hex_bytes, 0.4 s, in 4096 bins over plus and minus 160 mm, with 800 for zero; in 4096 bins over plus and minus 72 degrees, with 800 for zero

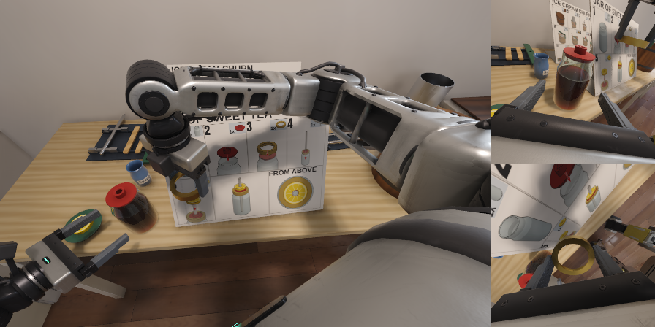R -122 347 248, 0 100 0, 86 0 -51, 73. L -320 450 192, 52 21 83, 85 0 -53, 100. Base. Head -29 49. Camera 537, 0 76 65, 100 0 0

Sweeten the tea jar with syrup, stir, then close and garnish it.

5CC3F479A7FC801605685800800800800800800164800800800800800
